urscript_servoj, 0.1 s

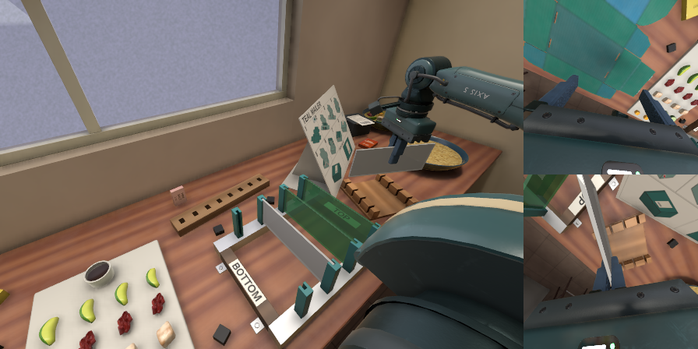R joints 60 105 -56 88 -83 95 -77, 288 -625 184, 0 0 -100, 89 -46 0, 4. L joints 108 88 -89 115 -81 107 -134, 340 418 216, 0 0 -100, 30 -95 0, 110. Torso joints 398. Base. Camera 99 -52 491, 65 -48 -59, -60 -80 0
servoj([1.0388, 1.8258, -0.9723, 1.5364, -1.4436, 1.6535, -1.3398]) # right
rq_move(245) # right
servoj([1.8883, 1.5328, -1.5544, 2.0108, -1.4139, 1.8668, -2.3337]) # left
rq_move(0) # left
set_torso([0.398])
set_base([0.000, 0.000, 0.0000])

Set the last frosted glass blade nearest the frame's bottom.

servoj([1.0449, 1.8380, -0.8946, 1.7020, -1.4099, 1.7215, -1.0363]) # right
rq_move(254) # right
servoj([1.8880, 1.5334, -1.5544, 2.0103, -1.4138, 1.8661, -2.3348]) # left
set_base([0.000, 0.000, 0.0001])
